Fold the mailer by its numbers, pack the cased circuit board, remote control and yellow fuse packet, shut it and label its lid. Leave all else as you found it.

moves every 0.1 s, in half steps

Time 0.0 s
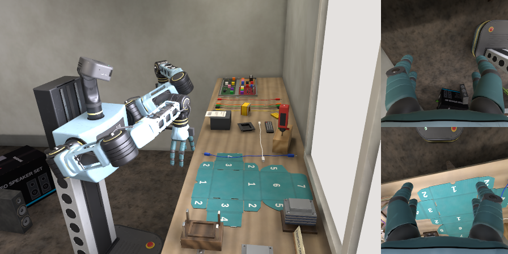C525 R483657524500600500535500594112t519434631i519566631m481566631r481434631e438614463 L454662682500600500465500406112t519566631i519434631m481434631r481566631e483611612

R498498498t500501500i500499500m500499500r500501500 L498498498t500499500i500501500m500501500r500499500
R498494498t500512500i500488500m500488500r500512500 L498494498t500488500i500512500m500512500r500488500
R498486498 L498486498t500488500i500512500m500512500r500488500
R498486500t500511499i500489499m500489499r500511499 L498484498t500489500i500511500m500511500r500489500
Rt500511499i500490499m500490499r500510499 Lt500489500i500511500m500511500r500489500
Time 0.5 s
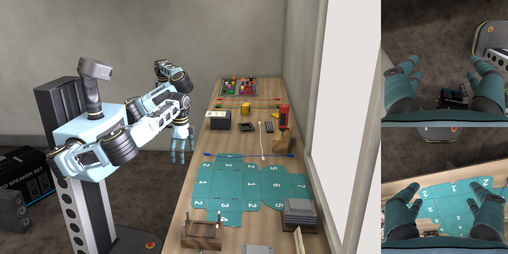C525 R483656524500600500535500594089t519448631i519553631m481553631r481447631e438613463 L454660682500600500465500406090t519553631i519446631m481446631r481554631e483610612

Rt500512500i500489500m500489500r500511500 Lt500489500i500511500m500511500r500489500
R498498498t500513500i500488500m500488500r500512500 Lt500489500i500511500m500511500r500489500
Rt500513500i500488500m500488500r500512500 Lt500489500i500511500m500511500r500489500
Rt500512500i500488500m500488500r500512500 Lt500489500i500511500m500511500r500489500
Rt500512500i500488500m500488500r500512500 Lt500489500i500511500m500511500r500489500
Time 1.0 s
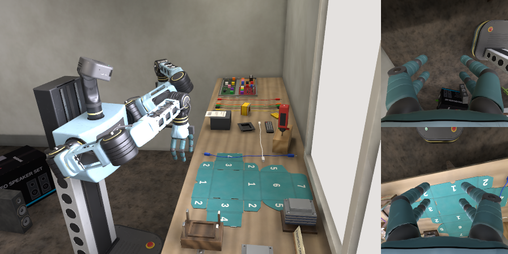C525 R484656524500600500535500594053t519467631i519536631m481536631r481464631e438613463 L454660682500600500465500406056t519535631i519462632m481462632r481538632e483610612

Rt500512500i500488500m500488500r500512500 Lt500495500i500512500m500512500r500488500
R496498499t500512500i500488500m500488500r500512500 L496498501t500495500i500505500m500505500r500495500
Rt500512500i500488500m500488500r500512500 L496498499t500496500i500505500m500505500r500495500
Rt500511500i500488500m500488500r500512500 Lt500494498i500507498m500507498r500493498
R496498499t500505500i500488500m500488500r500512500 L496498499t500488497i500518495m500518495r500482495
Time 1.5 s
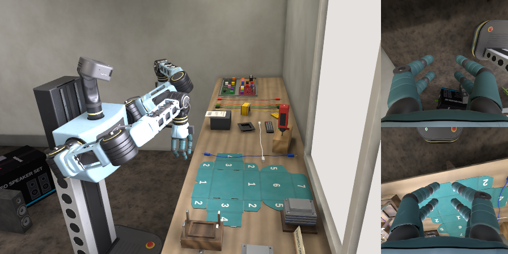C525 R483655523500600500535500594017t519486631i519519631m481519631r481481631e438613463 L454659682500600500465500406036t519526630i519474631m481474631r481526631e483610612

Rt500504500i500494500m500494500r500506500 Lt500499500i500501500m500501500r500499500
Rt500501500 Lt500503501
Rt500507497i500491496m500491496r500509496
Rt500502499i500497499m500497499r500503499 L498496498
R498492498t500506498i500490496m500490496r500510496e500492500 L498490498e500492498
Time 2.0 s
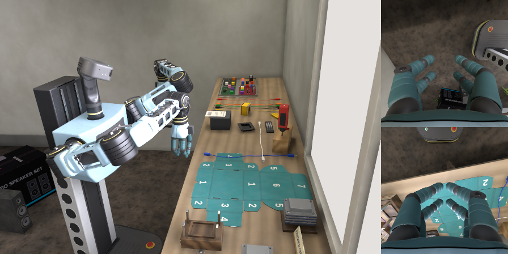C525 R483655523500600500535500594003t519491629i519510630m481510630r481490630e438613463 L454659682500600500465500406037t519526631i519474631m481474631r481526631e483610612

R498480498t500508497i500486494m500486494r500514494e500482500 L498480498e500482498
R498466498t500509496i500485493m500485493r500515493e500466500 L498466498e500468500
R498452498t500495502i500506503m500506503r500494503e500456502 L498452500e500456500
R498440498e500448502 L498438500e500448500
R496434499t500495502i500507503e501444504 L498434498e500444500
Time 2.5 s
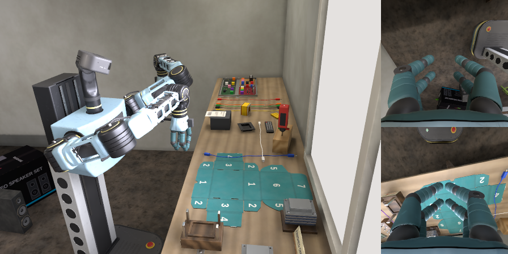C525 R483646523500600500535500594004t519489630i519510630m481510630r481490630e438606463 L454650682500600500465500406037t519527631i519473631m481473631r481527631e482603612

R496438499i500503501e500444502 L498438498e500444500
R498442500e500444502 L498442498e500446500
R498446500e500446502 L498444500e500446500
R498444500e500446502 L498444500e500448500
R498448498e500448500 L498448498e500448500
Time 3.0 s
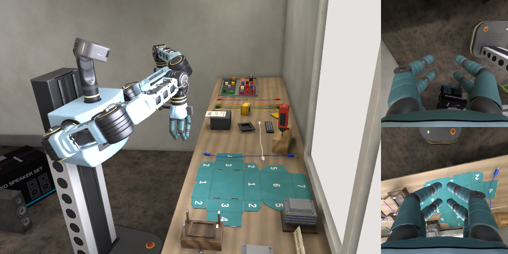C525 R483634523500600500535500594007t519488631i519511631m481512631r481488631e438594463 L454638682500600500465500406037t519527631i519473631m481473631r481527631e482592612

R498446498e502448500 L496448499e502448500
R498444498e502446500 L498444498e500446500
R496444499e502446502 L498444498e500446500
R496446499e500448502 L498446498e500446500
R496448499e500450502 L498448498e500450500
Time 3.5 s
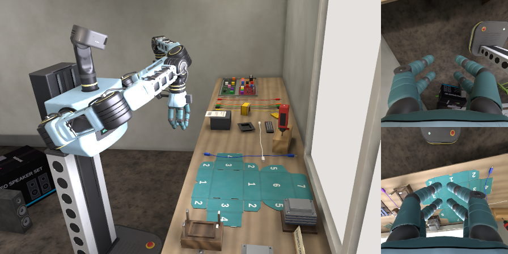C525 R483623523500600500535500594007t519488631i519511631m481512631r481488631e438583463 L454627682500600500465500406037t519527631i519473631m481473631r481527631e482580612

R498450498e500450502 L498448498e500452500
R498450498e502452502 L498450498e502452500
R498452498e502450500 L496450499e502450500
R498458498e502452500 L496458501e502450500
R498470498e502462500 L496468501e502462500
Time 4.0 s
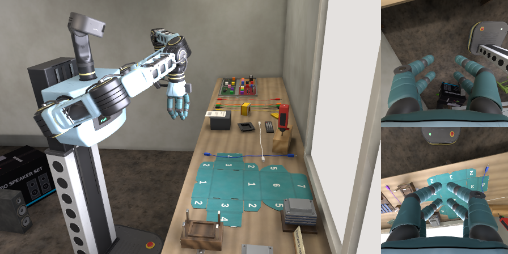C525 R483614523500600500535500594007t519488631i519511631m481512631r481488631e438572463 L454618682500600500465500406037t519527631i519473631m481473631r481527631e483570612

L498482498
hold
hold
hold
R496496501
hold
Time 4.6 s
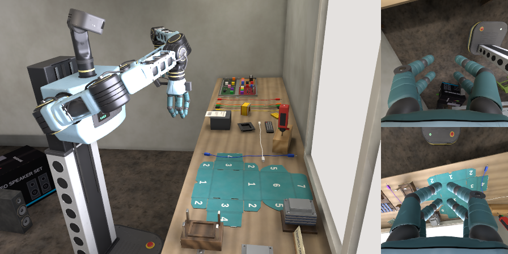C525 R483612523500600500535500594007t519488631i519511631m481512631r481488631e438569463 L454616682500600500465500406037t519527631i519473631m481473631r481527631e483567612

hold
B499500506
B495501521
B491502539
B489503550
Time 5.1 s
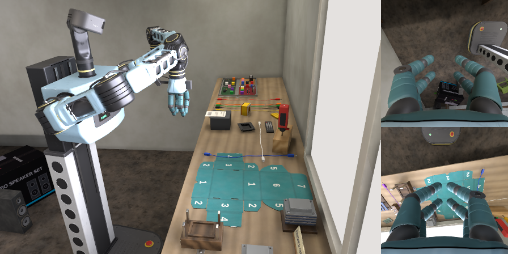C525 R483612530499600500530500595007t519488631i519511631m481512631r481488631e441569467 L445616686499600500471500404037t519527631i519473631m481473631r481527631e477567619

B488503552
B490502543
B494501527
hold
hold
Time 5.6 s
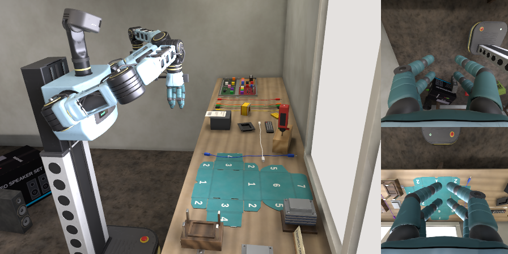C525 R481612546500600500517500599007t519488631i519511631m481512631r481488631e448569477 L422616696500600500483500401037t519527631i519473631m481473631r481527631e464567632

hold
R496498501
hold
hold
hold
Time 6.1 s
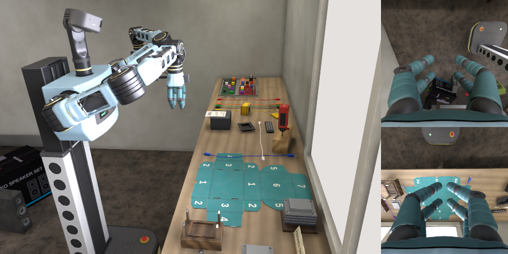C525 R481612545500600500517500598007t519488631i519511631m481512631r481488631e448569477 L423616696500600500483500401037t519527631i519473631m481473631r481527631e464567632

hold
R514524458499504496500
R527550418499510492500
R539570384498512488500
R543576373500514488500e473536407
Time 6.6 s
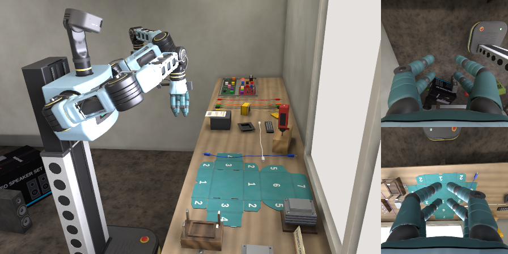C525 R485619535503600499521500598007t519488631i519512631m481512631r481488631e447573468 L423616696500600500483500401037t519527631i519473631m481473631r481527631e464567632

R545576371498514488500
R543576375498514488500
R543576375498514488500
R543578375500514488500
R543578373500514486500
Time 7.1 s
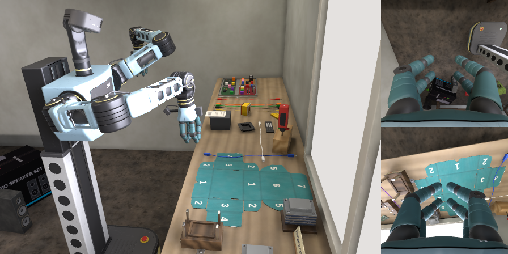C525 R494633511511599499530498595007t519488631i519512631m481512631r481488631e439582451 L423616696500600500483500401037t519527631i519473631m481473631r481527631e464567632

R543578373500514486500e460538445
R543576373498514486500e461534453
R542572379498514488500e467532462
R530550413499510490500e479524477
R514528454e488514487
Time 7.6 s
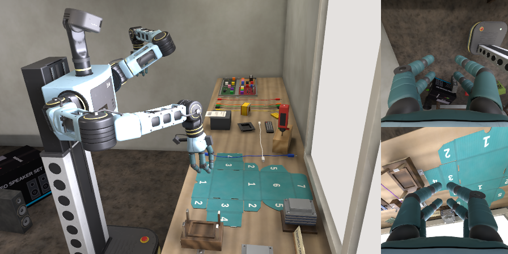C525 R505651484519598497540495592007t519488631i519511631m481512631r481488631e431589441 L423616696500600500483500401037t519527631i519473631m481473631r481527631e464567632

R504508483e495500497
Re500500500
hold
hold
hold
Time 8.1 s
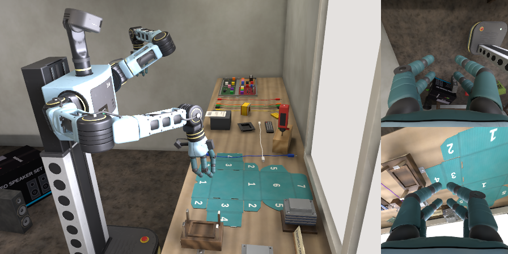C525 R505652482521598497540494591007t519488631i519511631m481512631r481488631e431589440 L423616696500600500483500401037t519527631i519473631m481473631r481527631e464567632

hold
L500496500502502500500
L502492500504506501500e509514493
L506486501509510505500e516524486
L514480500513516506500e522538483
L522476501517522508500e527548476
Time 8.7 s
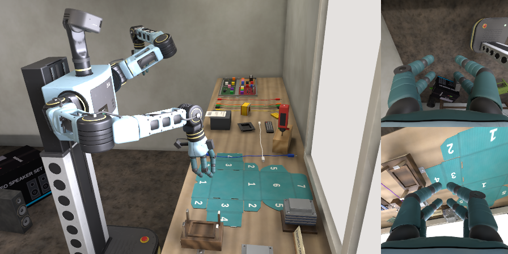C525 R505652482521598497540495591007t519488631i519511631m481512631r481488631e431590440 L424615696498600503480503402037t519527631i519473631m481473631r481527631e466570630

L528472500520530511500e530560472
L538470497522538515500e532574465
L548468495525546519500e531588461
L561472492525554523500e527602460
L573478486526564527500e522616457
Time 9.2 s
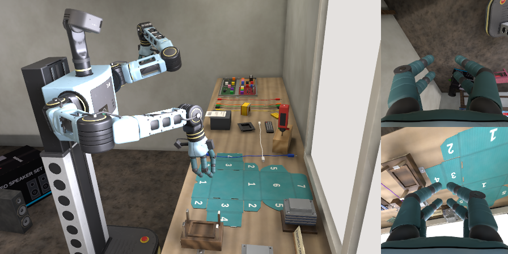C525 R505652482521598497540495591007t519488631i519511631m481512631r481488631e431590440 L432609696491598520455514412037t519527631i519473631m481473631r481527631e473586623

L586490478524572531500e512632452
L595504469521582535500e499642450
L603524460518592542500e483650448
L608546447513600549500e463660449
L616570432507610552500e442664447
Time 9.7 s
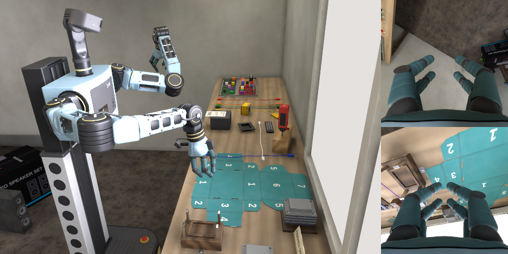C525 R505652482521598497540495591007t519488631i519511631m481512631r481488631e431590440 L454609690485588545408505460037t519527631i519473631m481473631r481527631e472615613

L655590410508624541500e423656442
L709592376506632513500e420628434
L751574330499632480500e430590431
L762544276486626456500e447556437
L745504228474622445500e465530452
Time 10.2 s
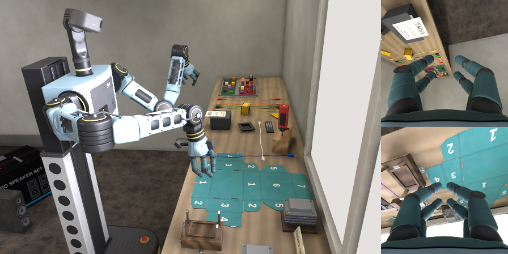C525 R505652482521598497540495591007t519488631i519511631m481512631r481488631e431589440 L492624668516584552408494539038t519527631i519473631m481473631r481527631e457641600

L705466187468622446500e480514470
L651444162467624454500e494504487
L590438155473626465500e505496505
L536442174487622480500e521486533
L494462224509614491500e536472568
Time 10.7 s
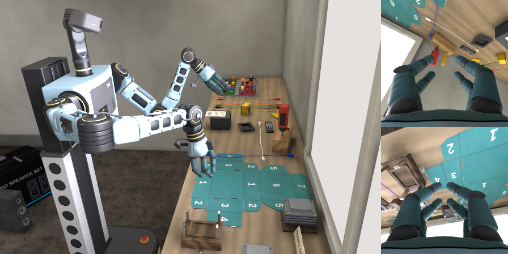C525 R505652482521598497540494591007t519488631i519511631m481512631r481488631e431590440 L530616594566574492481527595038t519527631i519473631m481473631r481527631e456642598

L469498292527600502500e543458595
L459542362536584515500e541448609
L453580424540566529500e534442614
L452608476540550539500e523440610
L452618517537534545500e514442603
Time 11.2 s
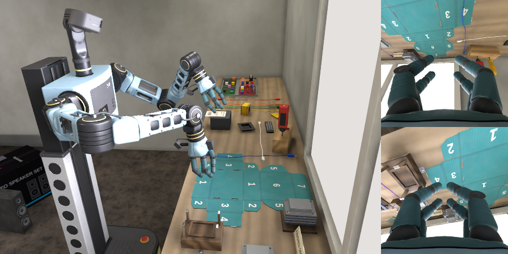C525 R505652482521598497540494591007t519488631i519511631m481512631r481488631e431590440 L522625563546586478536504593038t519527631i519473631m481473631r481527631e464632619

L452616547533520550500e505444594
L455604567527508551500e499448583
L458590574523500547500e496452571
L464572576518494542500e494460559
L469556567515492534500e492468547
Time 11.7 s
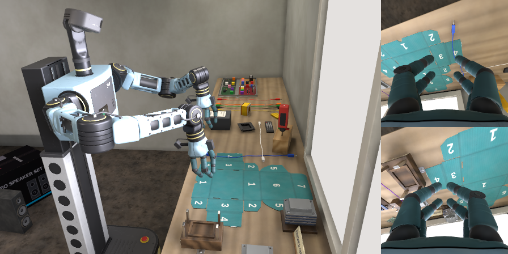C525 R505652482521598497540494591007t519488631i519511631m481512631r481488631e431590440 L512648575513599494543499590038t519527631i519473631m481473631r481527631e464622636

L475540554510492527500e494476533
L481524537506494517500e495482523
L489512522503496510500
L493504509
hold
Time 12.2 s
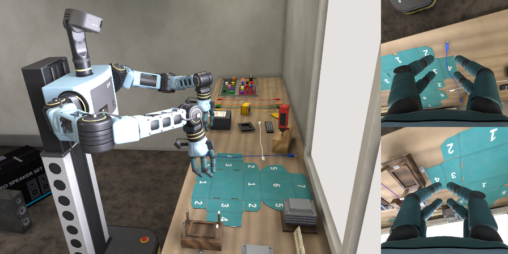C525 R505652482521598497540494591007t519488631i519511631m481512631r481488631e431590440 L508654583501600500540500592038t519527631i519473631m481473631r481527631e462618641

hold
hold
L502546502500498500500t500495500i500505500m500505500r500495500
L506592503t500493498i500512497m500512497r500488497
L509630505502496502500t500496500i500504500m500504500r500496500
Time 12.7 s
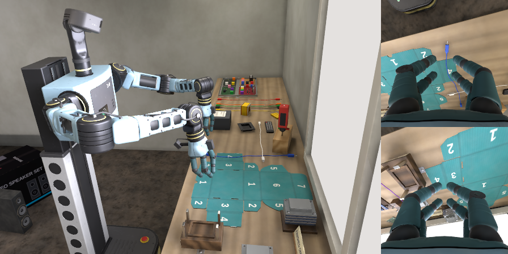C525 R505652482521598497540494591007t519488631i519511631m481512631r481488631e431590440 L509663583500600500539500592026t519522630i519479630m481479630r481520630e461620641

L509638507t500491498i500514496m500514496r500486496
L507630505t500502501i500499501m500499501r500501501
L503614504500498498500t500502501i500496501m500497501r500504501
L501594504
L498576502i500496501m500496501r500504501
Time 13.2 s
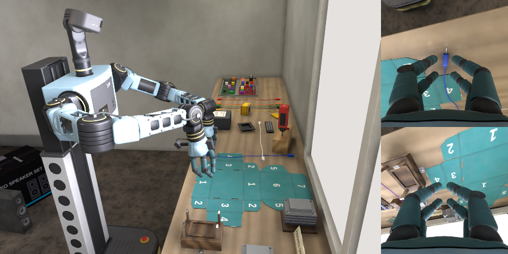C525 R505652482521598497540494591007t519488631i519511631m481512631r481488631e431590440 L511688584499600500537500593027t519522631i519479631m481480631r481521631e458629639

L498554500
L498534500
L498520500
L498522502
hold
